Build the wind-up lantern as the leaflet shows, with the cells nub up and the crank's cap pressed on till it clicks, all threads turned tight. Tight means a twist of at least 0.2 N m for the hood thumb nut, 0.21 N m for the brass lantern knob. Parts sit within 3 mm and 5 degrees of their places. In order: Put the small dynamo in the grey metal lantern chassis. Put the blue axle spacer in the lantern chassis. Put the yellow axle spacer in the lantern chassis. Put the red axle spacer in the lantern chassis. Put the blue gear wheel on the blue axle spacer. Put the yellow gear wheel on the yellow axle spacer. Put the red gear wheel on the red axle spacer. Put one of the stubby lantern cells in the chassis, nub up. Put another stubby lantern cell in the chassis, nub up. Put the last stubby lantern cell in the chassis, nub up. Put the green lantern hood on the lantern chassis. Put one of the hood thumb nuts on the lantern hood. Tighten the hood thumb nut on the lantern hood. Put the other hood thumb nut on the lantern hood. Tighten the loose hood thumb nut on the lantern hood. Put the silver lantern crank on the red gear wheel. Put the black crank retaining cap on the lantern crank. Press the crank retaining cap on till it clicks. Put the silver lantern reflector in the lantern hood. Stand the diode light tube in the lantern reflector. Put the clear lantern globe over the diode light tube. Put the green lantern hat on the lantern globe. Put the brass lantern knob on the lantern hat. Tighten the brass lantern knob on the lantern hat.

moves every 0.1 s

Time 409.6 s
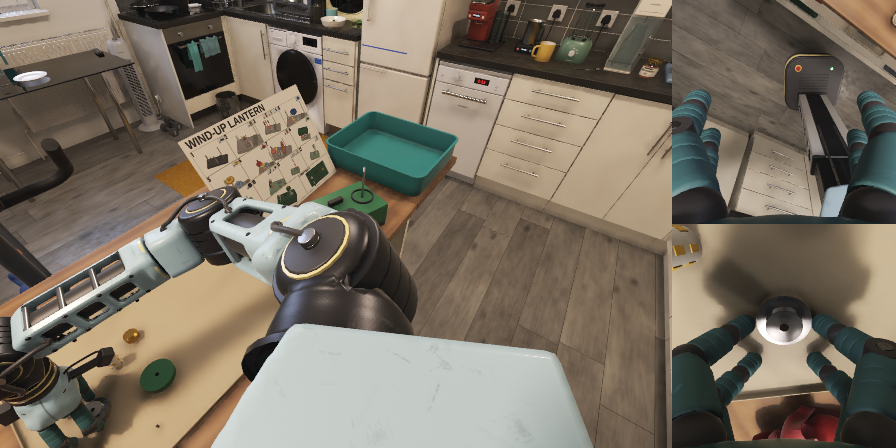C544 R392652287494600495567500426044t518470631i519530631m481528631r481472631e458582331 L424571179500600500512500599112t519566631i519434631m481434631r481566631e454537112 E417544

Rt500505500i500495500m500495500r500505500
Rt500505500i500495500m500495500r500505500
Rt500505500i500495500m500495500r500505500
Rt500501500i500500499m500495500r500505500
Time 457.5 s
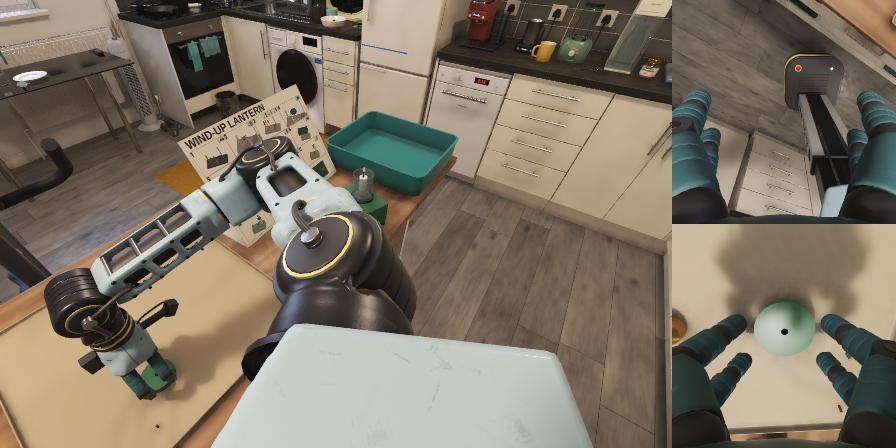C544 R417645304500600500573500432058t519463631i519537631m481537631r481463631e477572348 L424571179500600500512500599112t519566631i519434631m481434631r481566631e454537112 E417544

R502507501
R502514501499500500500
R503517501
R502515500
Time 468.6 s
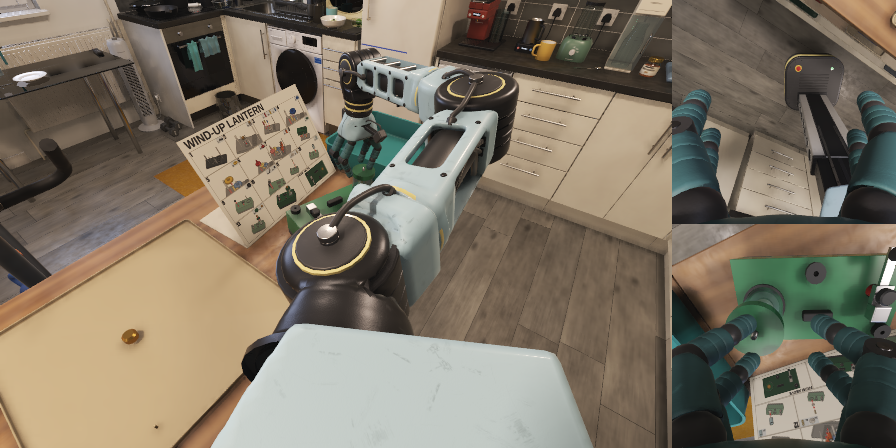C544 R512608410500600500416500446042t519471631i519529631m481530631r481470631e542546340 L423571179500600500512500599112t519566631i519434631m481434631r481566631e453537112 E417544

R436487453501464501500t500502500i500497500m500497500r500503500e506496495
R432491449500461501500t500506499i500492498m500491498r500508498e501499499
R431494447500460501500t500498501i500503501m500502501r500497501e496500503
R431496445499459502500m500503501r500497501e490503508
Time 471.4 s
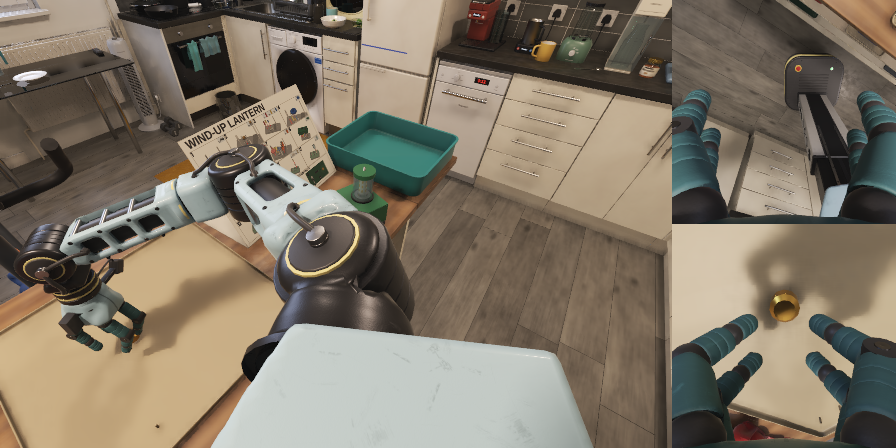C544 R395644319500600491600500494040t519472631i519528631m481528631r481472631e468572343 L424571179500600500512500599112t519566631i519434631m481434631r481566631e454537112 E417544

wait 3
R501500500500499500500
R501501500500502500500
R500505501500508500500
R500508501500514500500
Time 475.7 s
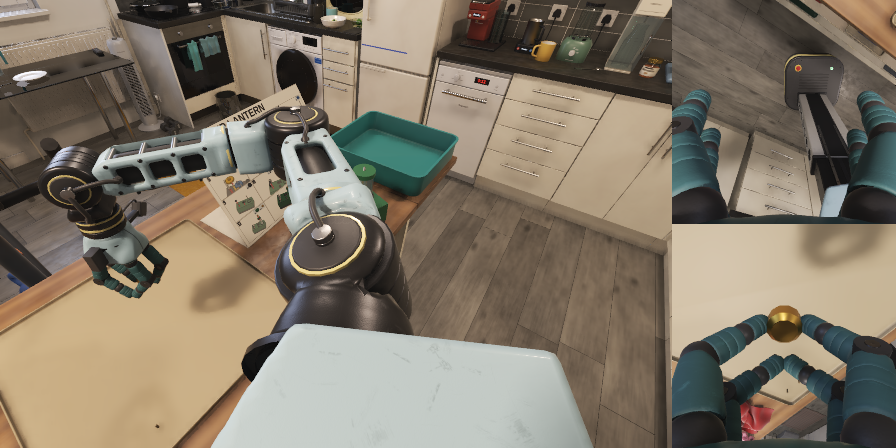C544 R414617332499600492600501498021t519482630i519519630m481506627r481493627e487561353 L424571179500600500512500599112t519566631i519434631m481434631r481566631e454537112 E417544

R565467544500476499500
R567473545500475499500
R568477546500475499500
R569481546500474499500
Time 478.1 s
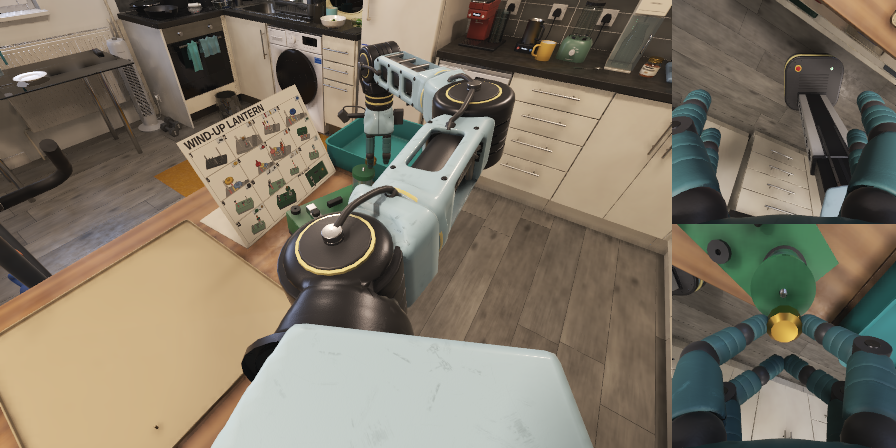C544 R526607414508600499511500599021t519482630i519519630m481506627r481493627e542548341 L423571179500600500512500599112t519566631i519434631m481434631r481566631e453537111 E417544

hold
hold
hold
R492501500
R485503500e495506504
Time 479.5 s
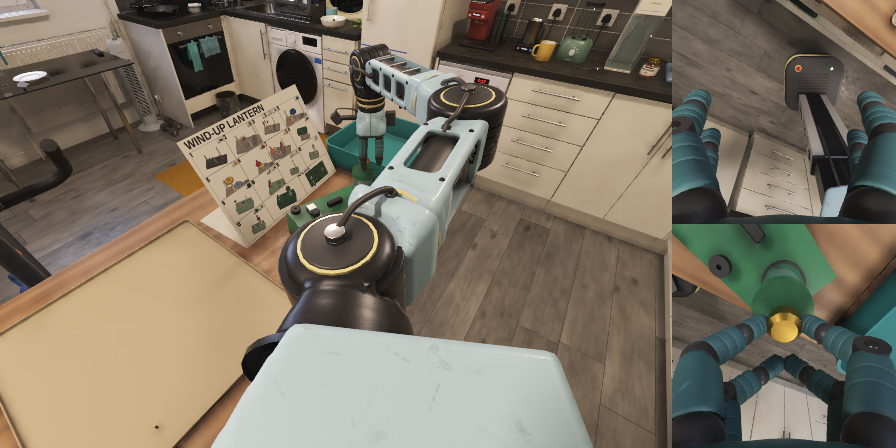C544 R522608414509600499511500599021t519482630i519519630m481506627r481493627e541550342 L423571179500600500512500599112t519566631i519434631m481434631r481566631e453537112 E417544

hold
R500499498
hold
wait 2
R501500499
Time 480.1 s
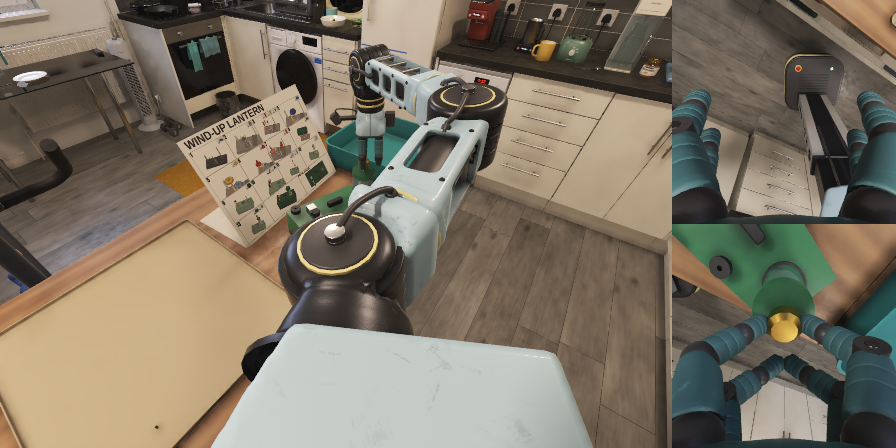C544 R522608414509600499511500599021t519482630i519519630m481506627r481493627e541550342 L423571179500600500512500599112t519566631i519434631m481434631r481566631e453537112 E417544

R501501499
R501503499
R501504499
R501506499
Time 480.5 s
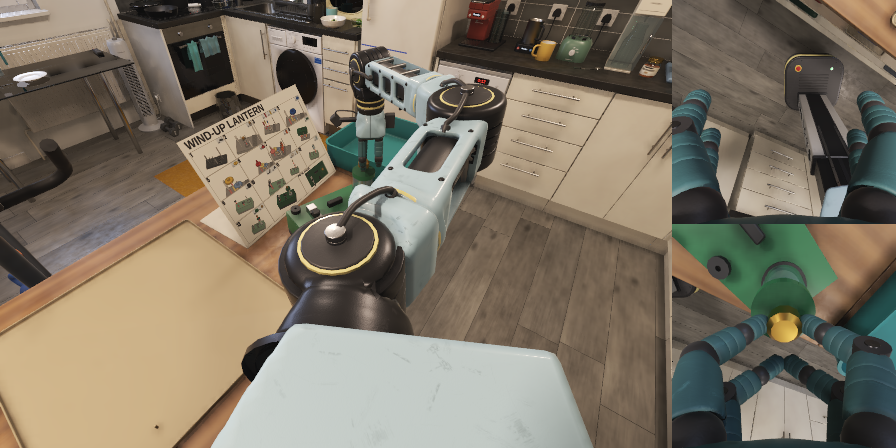C544 R522609414509600499511500599021t519482630i519519630m481506627r481493627e541550342 L423571179500600500512500599112t519566631i519434631m481434631r481566631e453537112 E417544

R500505499
hold
hold
hold
hold
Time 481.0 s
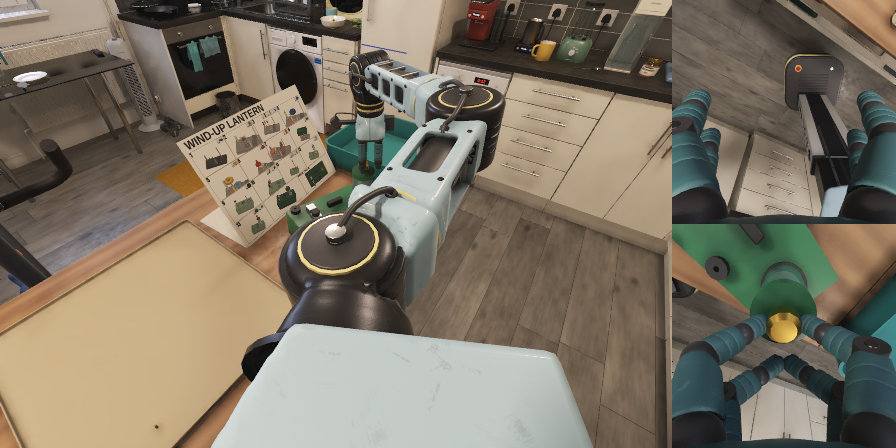C544 R522610414509600499511500599021t519482630i519519630m481506627r481493627e540550342 L423571179500600500512500599112t519566631i519434631m481434631r481566631e453537112 E417544

R499499496500524500500t500515495i500476489m500490495r500510495
R498499493500547500500t500518493i500472486m500486492r500514492
R496499491500566500500t500519493i500471486m500485492r500515492
R494499491500573500500e498500502
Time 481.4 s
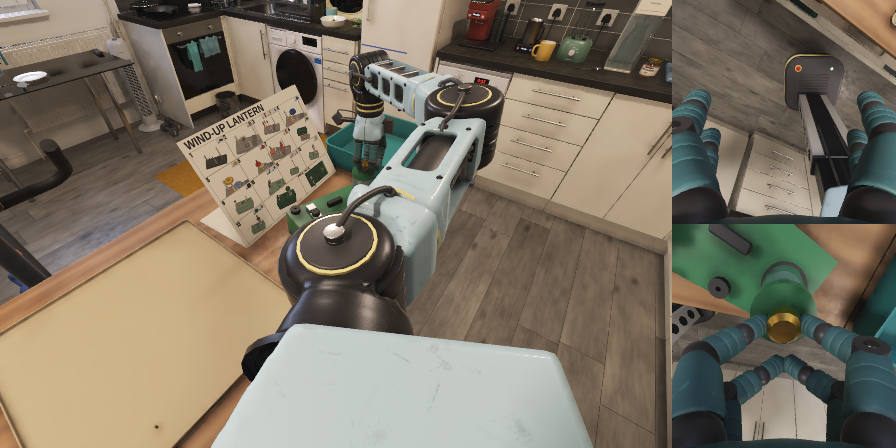C544 R521610413508600496547500588020t519482630i519518630m481505626r481494626e540550342 L423571179500600500512500599112t519566631i519434631m481434631r481566631e453537112 E417544

R492499493500576501500e499502501
R491499494500577501500e501503499
R490499497500577500500e499500500
R490499499500576500500
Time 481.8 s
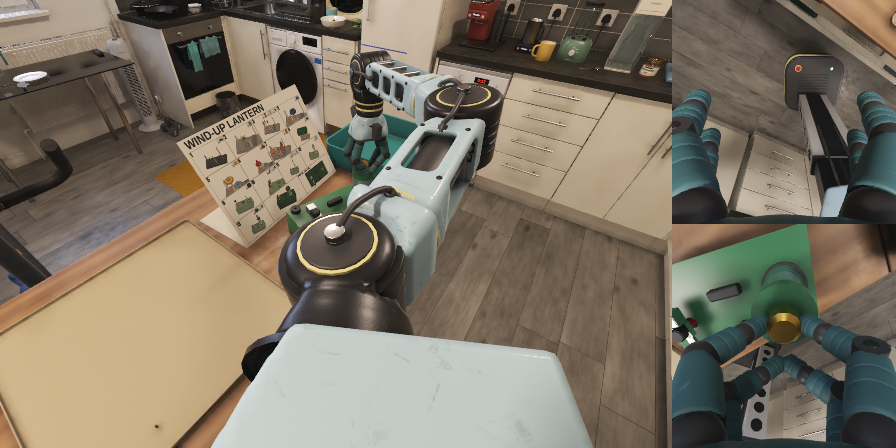C544 R519610411503600492594500534020t519482631i519518630m481505626r481494626e540550343 L423571179500600500512500599112t519566631i519434631m481434631r481566631e453537112 E417544

R490499501500576500500
R490499503500576500500e500499500
R492499505500576500500e501500499
R493499507500577500500e501501499
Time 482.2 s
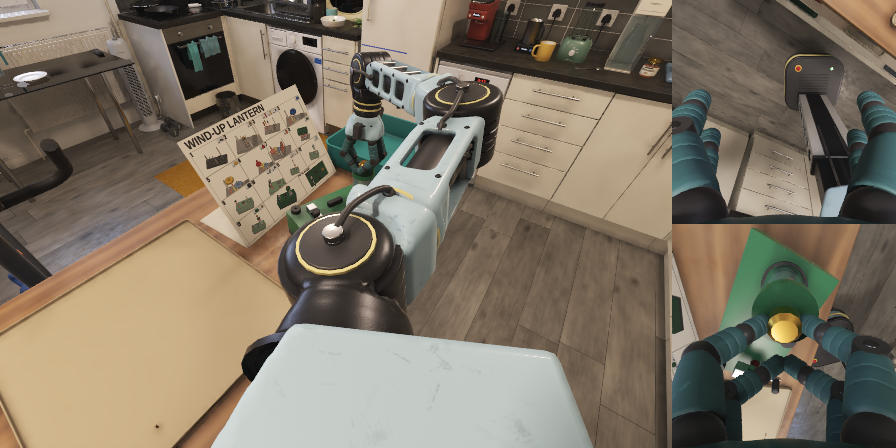C544 R515610411495600493583500444020t519483630i519519631m481505626r481494626e540549343 L423571179500600500512500599112t519566631i519434631m481434631r481566631e453537112 E417544

R495499509500577500500e500499500
R497499509500577500500e501498499
R499499510500576500500e501497498
R501499510501576500500
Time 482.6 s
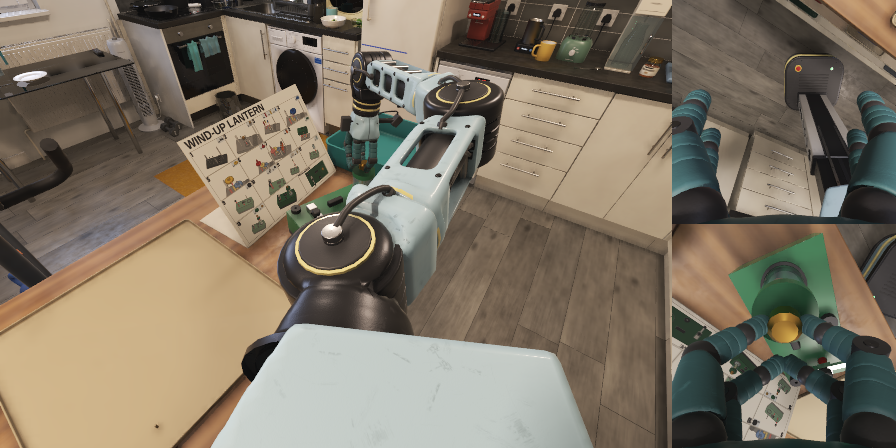C544 R514610414492600498523500403020t519483630i519519631m481505626r481494626e540549342 L423571179500600500512500599112t519566631i519434631m481434631r481566631e453537112 E417544

R504499509501576500500
R506498508500576500500
R508498507500576501500e500492499
R509498506500576501500e499493500
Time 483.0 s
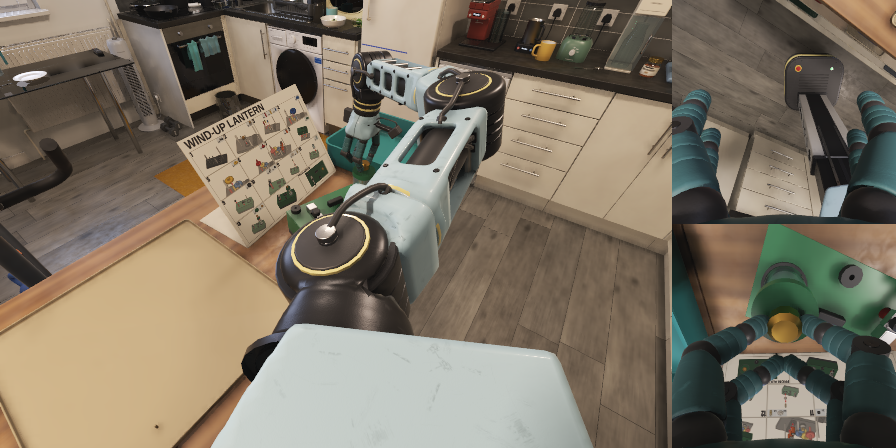C544 R515610418494600505435500424020t519483631i519519631m481505626r481494626e540546342 L423571179500600500512500599112t519566631i519434631m481434631r481566631e453537112 E417544

R510498504500576500500e498493500
R511499501500577500500e497491501
R511499499500577500500e497491500
R511498497500577500500e497492500
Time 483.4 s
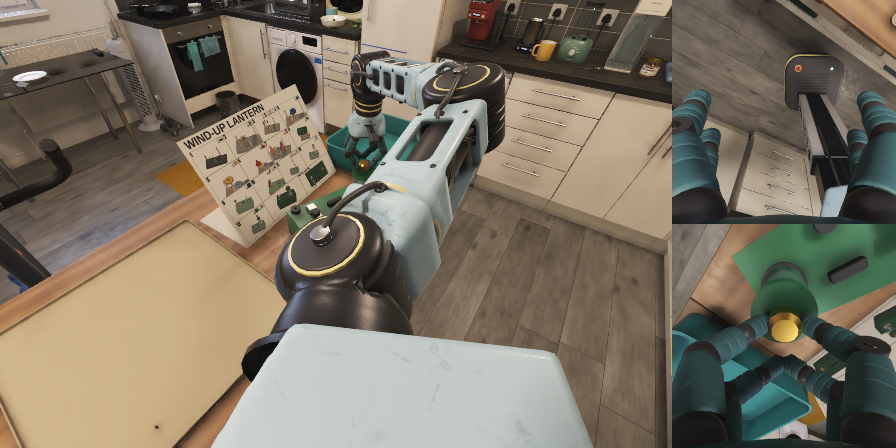C544 R518610419500600508400500499020t519483631i519519631m481505626r481494626e539544342 L423571179500600500512500599112t519566631i519434631m481434631r481566631e453537112 E417544

R510498495500576500500
R509499494500572500500t500514495i500477490m500489495r500511495
R506499494500552500500t500505498i500492497m500496498r500504498
R503499496500524500500t500499500i500501500m500501500r500499500
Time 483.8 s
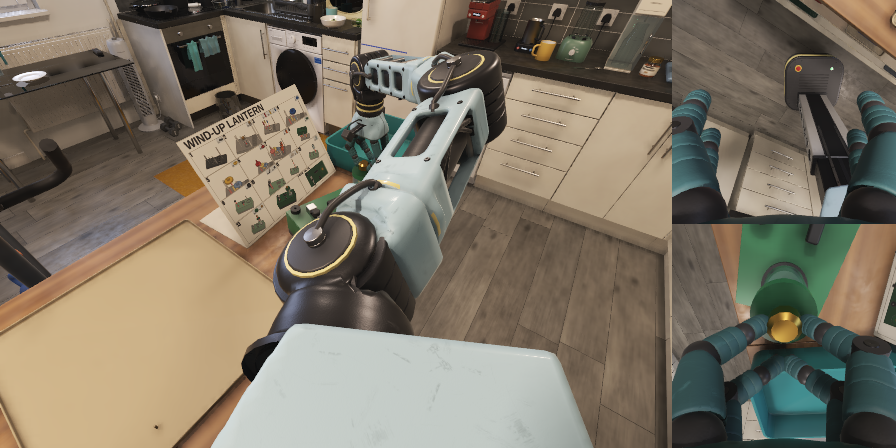C544 R521610418506600506428500570021t519482631i519519631m481506627r481494627e538541342 L423571179500600500512500599112t519566631i519434631m481434631r481566631e453537112 E417544

R498499499500486500500t500497500i500503500m500503500r500497500
R494499500500454500500t500495500i500505500m500505500r500495500e505505498
R492499499500433500500t500493500i500507500m500513502r500488502e509509496
R491499498500425500500t500496500i500504500m500514503r500487503
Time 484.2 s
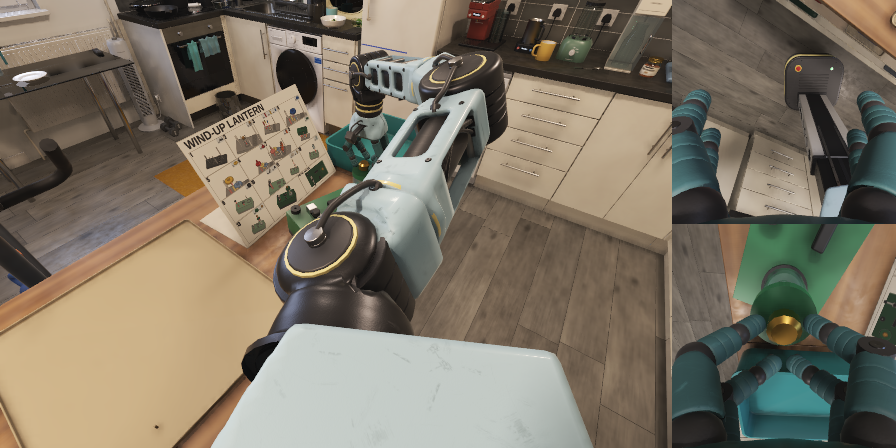C544 R519610418504600507410500544031t519477631i519524631m481511627r481488627e539542342 L423571179500600500512500599112t519566631i519434631m481434631r481566631e453537112 E417544

R493499497500422500500i500501500m500512503r500488503
R493499497500421500500m500508502
R494499497500421500500r500495501e504512499
R494499496500421500500r500497501
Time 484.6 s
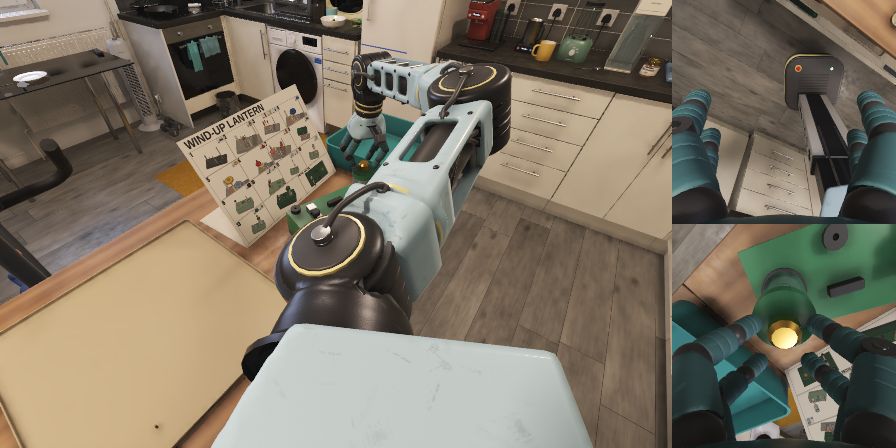C544 R517610417498600508404500471035t519475631i519526631m481523630r481477630e541545341 L423571179500600500512500599112t519566631i519434631m481434631r481566631e453537112 E417544

R495499494500421500500
R497499493501421500500
R499499493501421501500
R500499492500421500500e497509503
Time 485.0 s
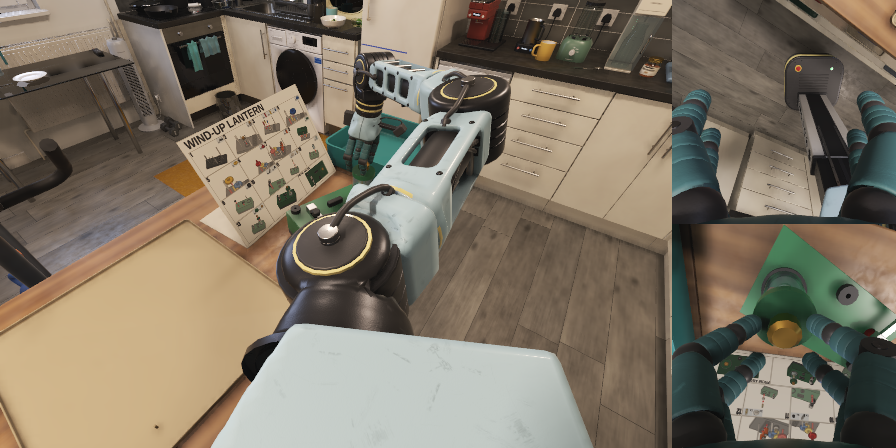C544 R515610416492600503471500404035t519475631i519526631m481524631r481475631e541547341 L423571179500600500512500599112t519566631i519434631m481434631r481566631e453537112 E417544

R501499492500421500500
R502499492500421500500
R503499493500421500500
R505499494500421500500e495503503
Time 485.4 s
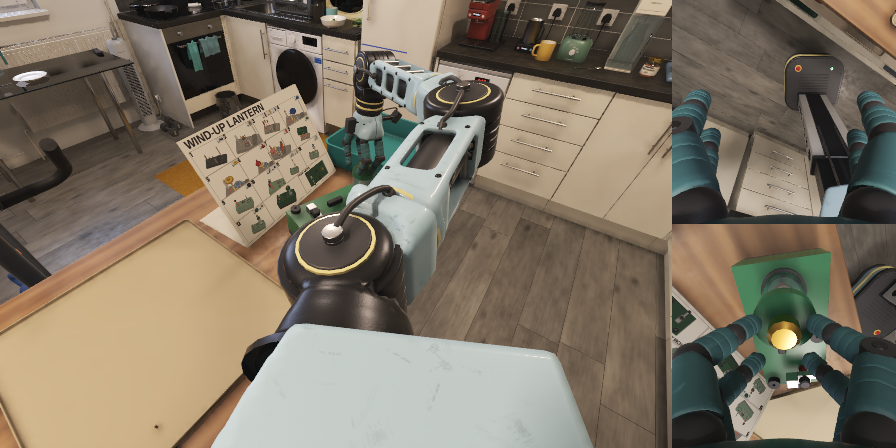C544 R516610413493600495555500416035t519475631i519526631m481524631r481475631e540549342 L423571179500600500512500599112t519566631i519434631m481434631r481566631e453537112 E417544

R506499495500421500500e496505502
R506499496500421500500
R507499497500421500500
R507499499500421500500
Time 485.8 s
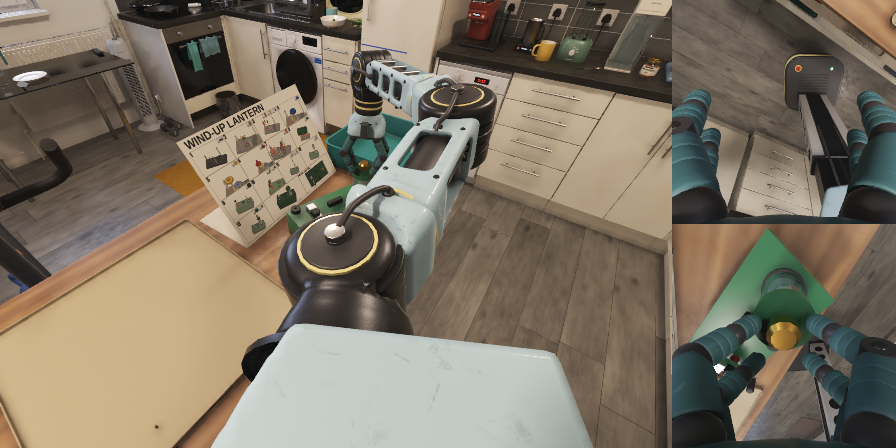C544 R517610412499600491599500488035t519475631i519526631m481524631r481475631e538550344 L423571179500600500512500599112t519566631i519434631m481434631r481566631e453537112 E417544

R507499500500421500500
R507499502500421500500e501502499
R508499502500421500500
R509499503500421500500
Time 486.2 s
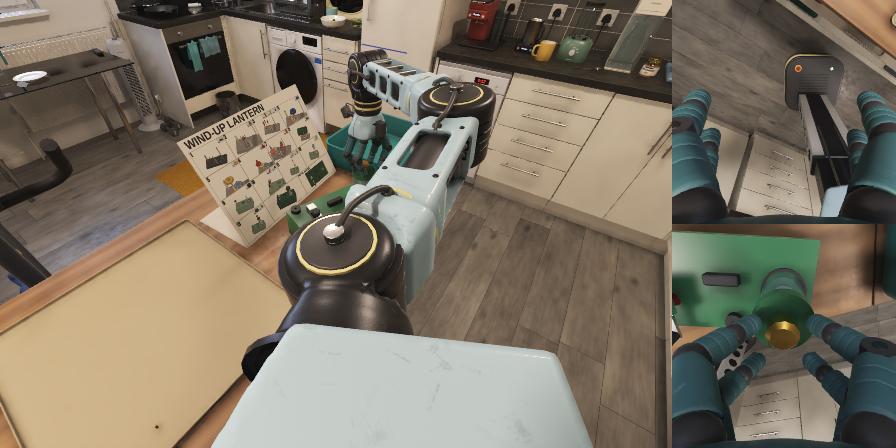C544 R520610413506600494573500569035t519475631i519526631m481524631r481475631e538550343 L423571179500600500512500599112t519566631i519434631m481434631r481566631e453537112 E417544

R509499505500421500500
R508498506500425500500e506501495
R505498505500445500500
hold
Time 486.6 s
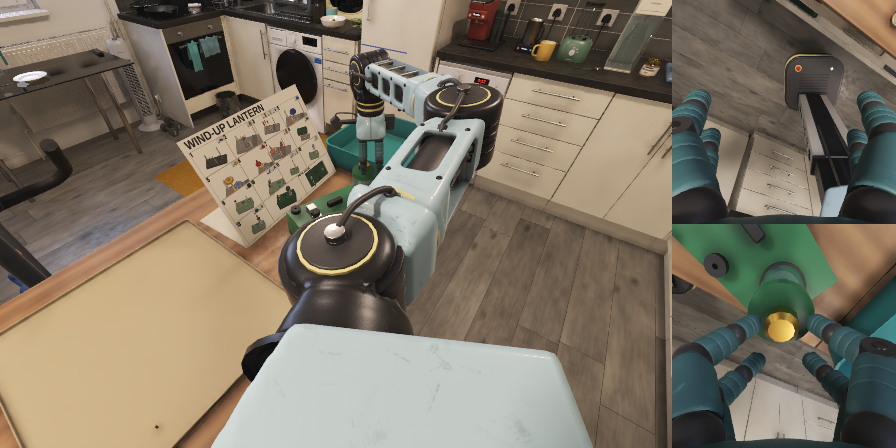C544 R522610415509600500500500600035t519475631i519526631m481524631r481475631e540550342 L423571179500600500512500599112t519566631i519434631m481434631r481566631e453537112 E417544

R501499500500488500500
hold
hold
hold
R501499498500501500500t500511500i500488500m500489500r500511500
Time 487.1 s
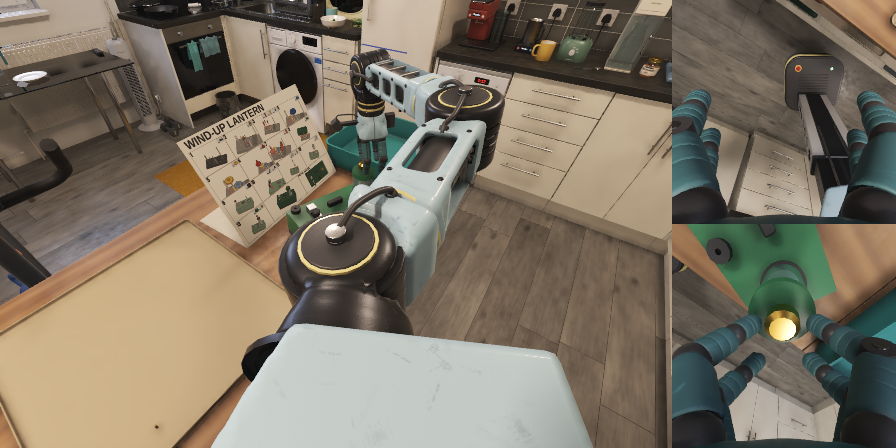C544 R522610415509600501489500599035t519475631i519526631m481524631r481475631e540550342 L423571179500600500512500599112t519566631i519434631m481434631r481566631e453537112 E417544

R501498498500506500500
R500498495500526500500t500512500i500488500m500489500r500512500
R499498492500549500500t500503498i500495498m500498499r500503498
R497499489500567500500t500510495i500484493m500490495r500511494
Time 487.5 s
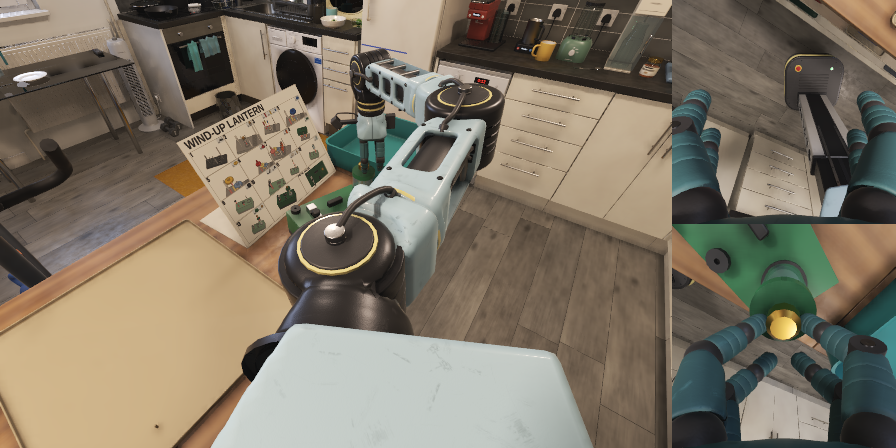C544 R522610414509600499511500599022t519481632i519519632m481514630r481487631e540550342 L423571179500600500512500599112t519566631i519434631m481434631r481566631e453537112 E417544

R495499489500576500500t500517491i500474486m500481489r500519489e500500499
R493499490500578500500t500519491i500474486m500480489r500519489e500503500
R491498491501579500500t500521491i500472486m500484492r500515492
R490497493501579500500r500514493
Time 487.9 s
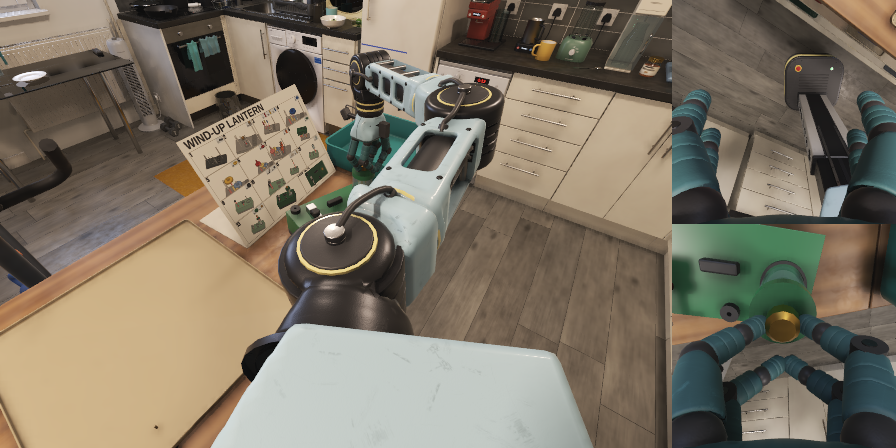C544 R520610411506600493581500558020t518481630i519517631m481506626r481495626e540550342 L423571179500600500512500599112t519566631i519434631m481434631r481566631e453537111 E417544

R489497496500580501500t500520492m500486493
R489497499500580501500m500486492e500500499
R489497501500580501500e500501500
R489497504501579500500e501502499
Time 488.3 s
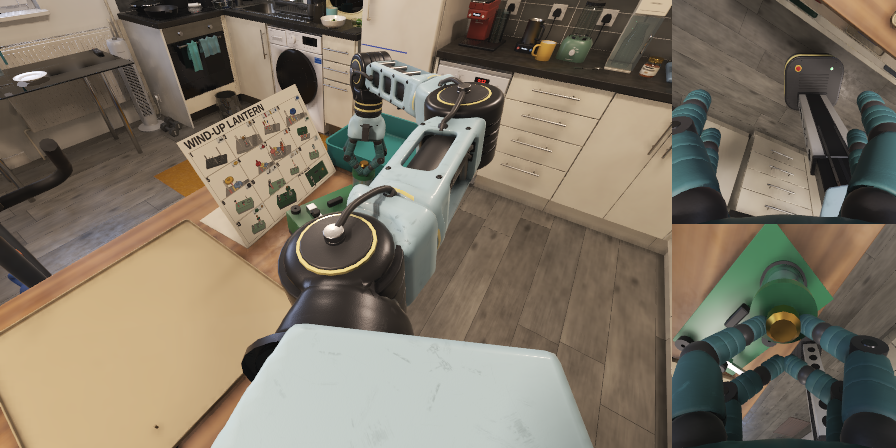C544 R517610410499600491599500485020t518482630i519518631m481505627r481495626e540550342 L423571179500600500512500599112t519566631i519434631m481434631r481566631e453537112 E417544

R491497506501579500500
R492497508501579500500
R495497509501579501500
R497497511501579501500e501496498
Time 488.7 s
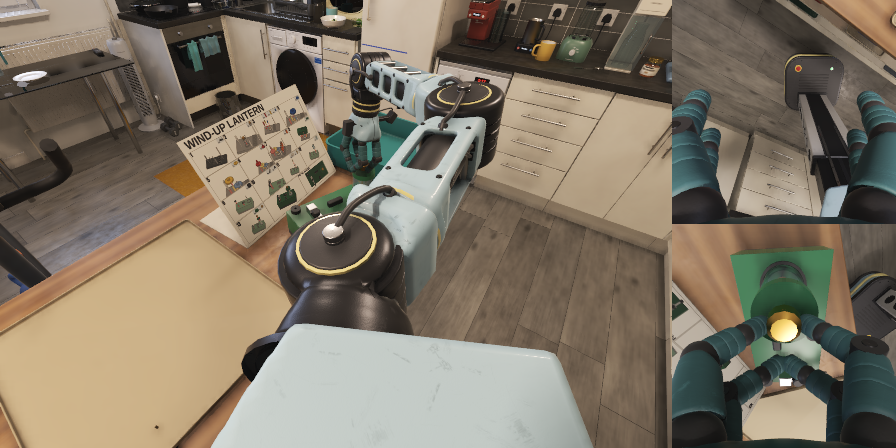C544 R514611413493600496543499410020t518482630i519518631m481505627r481495626e540549342 L423571179500600500512500599112t519566631i519434631m481434631r481566631e453537111 E417544

R500497511501579501500e501497499
R502497511501579500500e500496499
R505497510500579500500e499495500
R507497509500579500500
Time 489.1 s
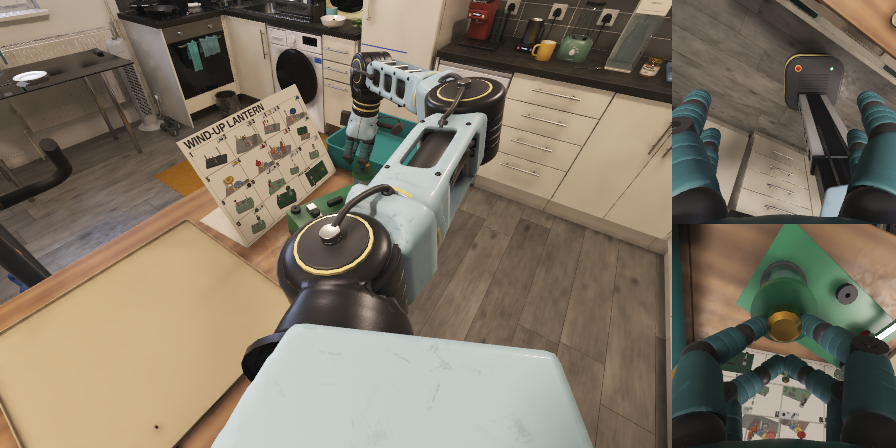C544 R513610416492600502468500405020t518482630i519518631m481505627r481495626e540548342 L423571179500600500512500599112t519566631i519434631m481434631r481566631e453537111 E417544

R509497508500579500500
R511497505501579500500i499471485
R512497503501579499500e498492500
R512497500500579499500
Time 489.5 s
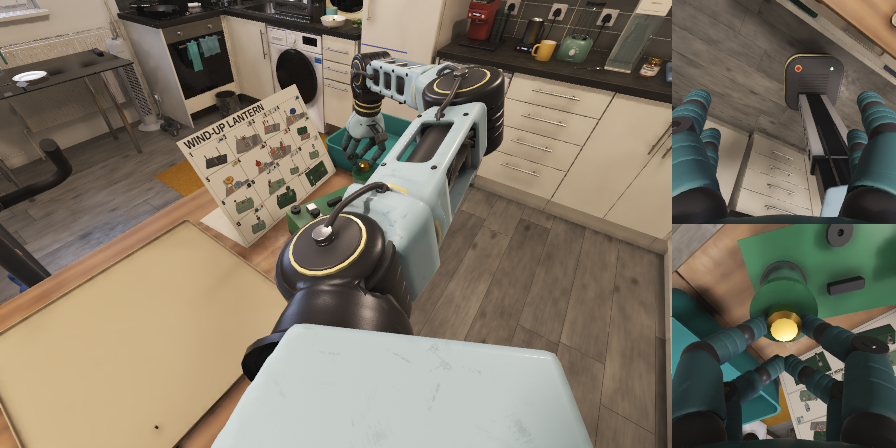C544 R516610419496600508407500463020t518482630i519518631m481505627r481495626e540545342 L423571179500600500512500599112t519566631i519434631m481434631r481566631e453537111 E417544

R513497498500579500500
R512497495500579500500
R511497494500575500500t500515494i499477490m500489494r500511494
R507497494500554500500t500505498i500492497m500496498r500504498
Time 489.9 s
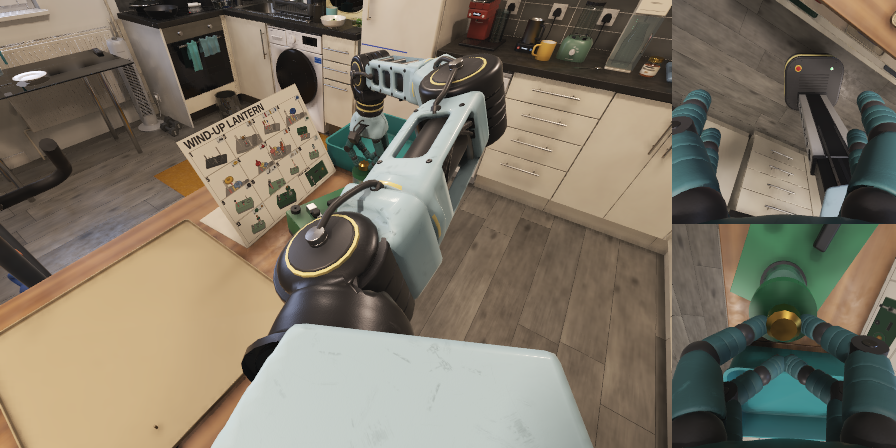C544 R520610418505600507417500556020t518482630i519518631m481506627r481495626e539542342 L423571179500600500512500599112t519566631i519434631m481434631r481566631e453537111 E417544

R504497496500526500500t500499500i500501500m500501500r500499500
R498498498500487500500t500497500i500503500m500503500r500497500e502503500
R494498500500455500500t500496500i500505500m500505500r500495500
R491499498499433500500t500494500i500506500m500512503r500488503
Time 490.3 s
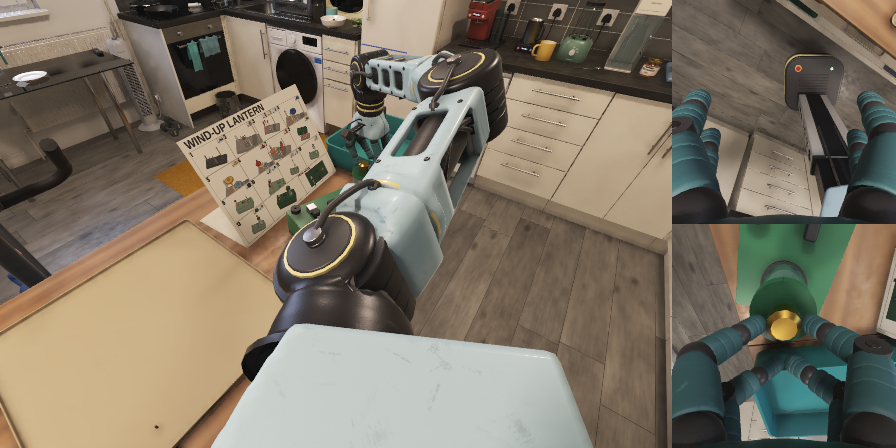C544 R520610418505600507421500561027t518478631i519522631m481509627r481492627e539541342 L423571179500600500512500599112t519566631i519434631m481434631r481566631e453537112 E417544

R491500497500424500500m500514503r500486503e509510496
R492500496500422500500t500499500i500502500m500512503r500488503e508511497
R493499496500421500500m500508502r500492502e507512497
R494499496500421500500e504510498
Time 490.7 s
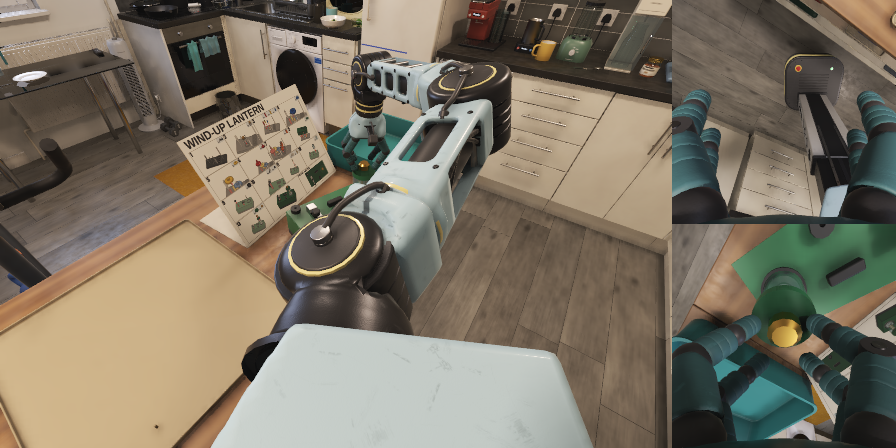C544 R517610418498600508402500482035t518475631i519526631m481522630r481478630e541544341 L423571179500600500512500599112t519566631i519434631m481434631r481566631e453537112 E417544

R495499495501421500500r500497501e503510500
R495499495501421500500e500509502
R496499493501421500500m500501500e499509503
R498499493500421500500e497508502
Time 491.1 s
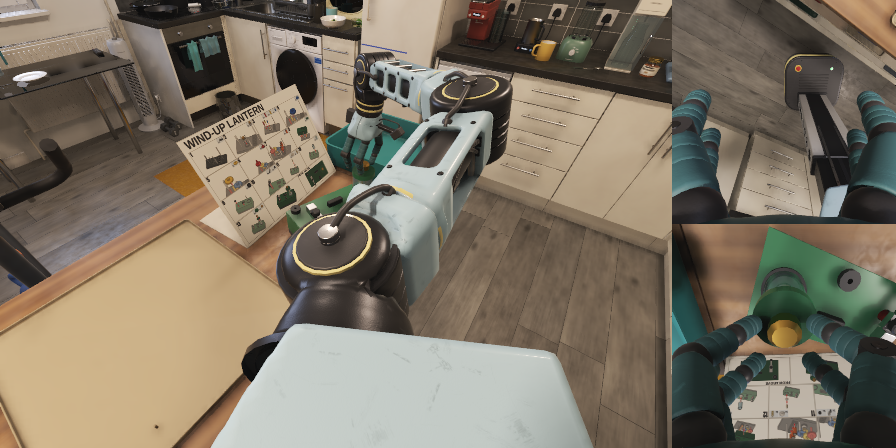C544 R516610416493600505442500419034t518475631i519526631m481524631r481476631e541547341 L423571179500600500512500599112t519566631i519434631m481434631r481566631e453537112 E417544

R500499492500421500500e496506503
R501499492501421500500e496505504
R502499492501421500500e496505504
R503499493501421500500e495505505
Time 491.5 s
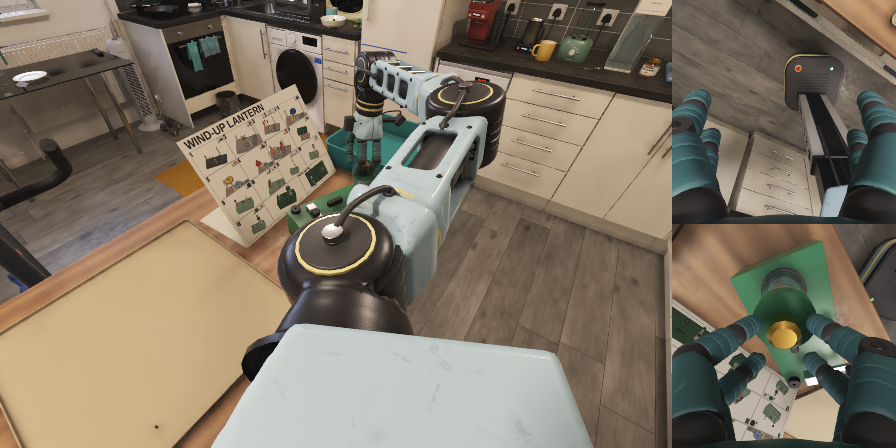C544 R515610414492600497535500406034t518475631i519526631m481525631r481475631e540549342 L423571179500600500512500599112t519566631i519434631m481434631r481566631e453537112 E417544

R505499494500421500500e494504504
R506499495500421500500e495501502
R507499496500421500500e496502502
R507499497501421500500
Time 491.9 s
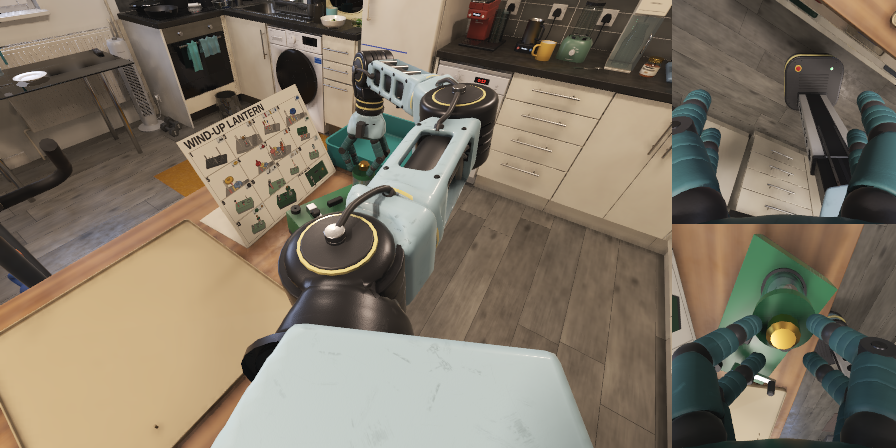C544 R517610412497600492594500467034t518475631i519526631m481525631r481475631e539550343 L423571179500600500512500599112t519566631i519434631m481434631r481566631e453537112 E417544

R507499499501421500500
R507499500500421500500
R507499501500421499500e500501501
R507499502500421500500
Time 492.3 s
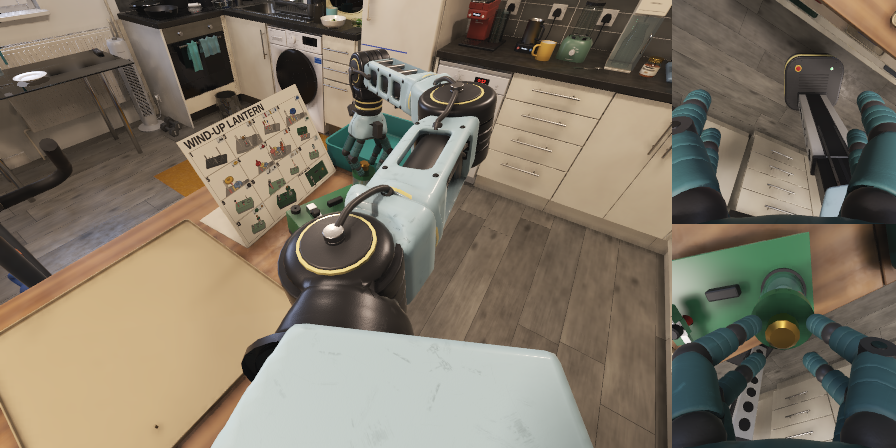C544 R519610413504600493586500551034t518475631i519526631m481525631r481475631e538550344 L423571179500600500512500599112t519566631i519434631m481434631r481566631e453537112 E417544

R508499503500421500500
R509498505500421500500
R508498506500425500500e505501496
R506498505500445500500
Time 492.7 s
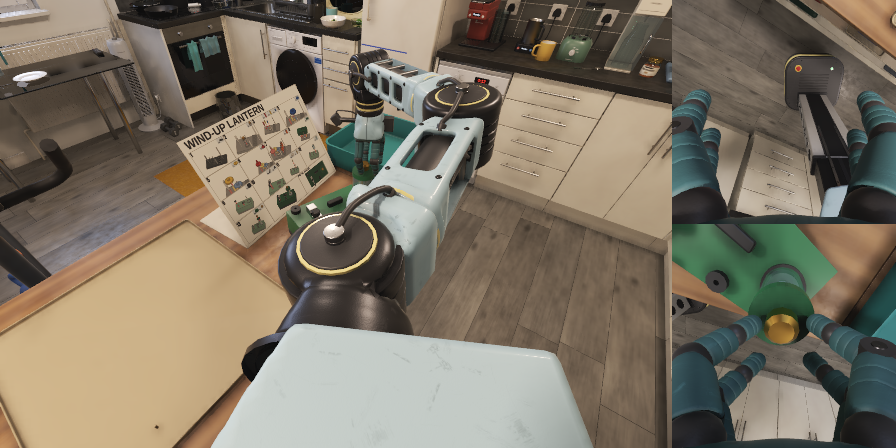C544 R522610414508600498517500599034t518475631i519526631m481525631r481475631e540550343 L423571179500600500512500599112t519566631i519434631m481434631r481566631e453537112 E417544

hold
R502499500500487500500
hold
R500499499
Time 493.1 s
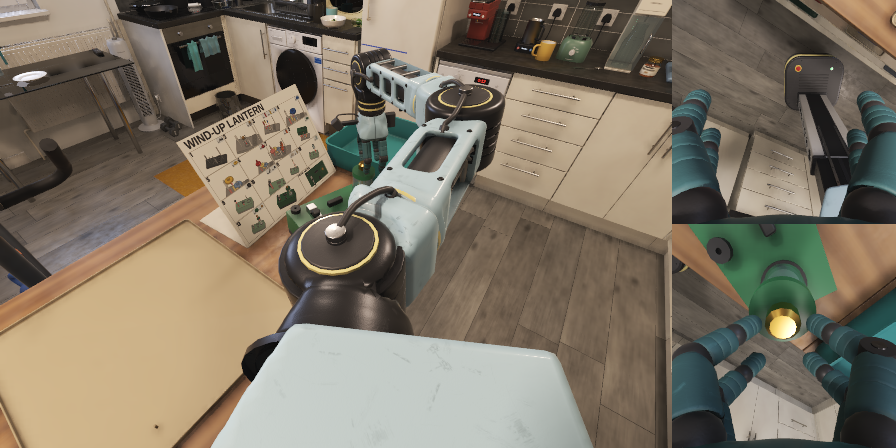C544 R522610415508600500489501599034t518475631i519526631m481525631r481475631e540550342 L423571179500600500512500599112t519566631i519434631m481434631r481566631e453537112 E417544

hold
hold
R500499499501502500500t500511500i500488500m500488500r500511500
R500499498501507500500
R500499494500527500500t500511500i500488500m500488500r500512500
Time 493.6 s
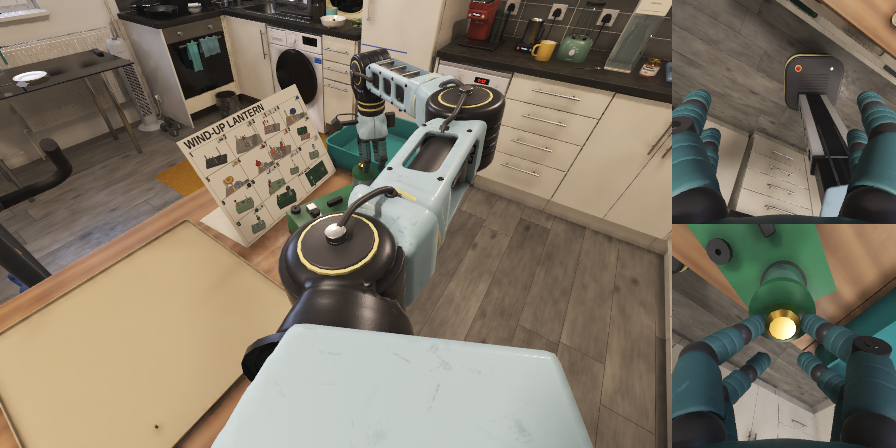C544 R522610415509600501491500600023t518480632i519520632m481517631r481482631e540550342 L423571179500600500512500599112t519566631i519434631m481434631r481566631e453537112 E417544

R499499492500549500500t500504498i500494497m500496498r500504498
R497500490500567500500t500510495i500482492m500489494r500512494e499499500
R495500490500575500500t501517491i500472485m500481488r500520488e500501499
R493499490500578500500t501518492m500482490e500502500
